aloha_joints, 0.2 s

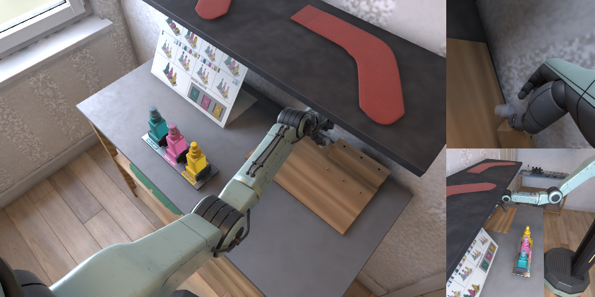R joints -21 36 56 -18 -43 -19, 831 226 71, 39 -36 -85, 79 61 10, 21, tips 19 28 149, 20 84 150, 8 53 90, -13 49 80. Torso joints 694. Base. Camera 237 -91 888, 30 46 -83, 83 -56 -1
[-0.367, 0.637, 0.981, -0.312, -0.749, -0.327, 0.19, 0.019, 0.028, 0.149, 0.020, 0.084, 0.150, 0.008, 0.053, 0.090, -0.013, 0.049, 0.080, 0.694, 0.000, 0.000, 0.000]

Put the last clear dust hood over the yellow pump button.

[-0.355, 0.655, 0.894, -0.323, -0.680, -0.311, 0.18, 0.019, 0.028, 0.149, 0.020, 0.084, 0.150, 0.008, 0.053, 0.090, -0.013, 0.049, 0.080, 0.694, 0.000, 0.000, 0.000]
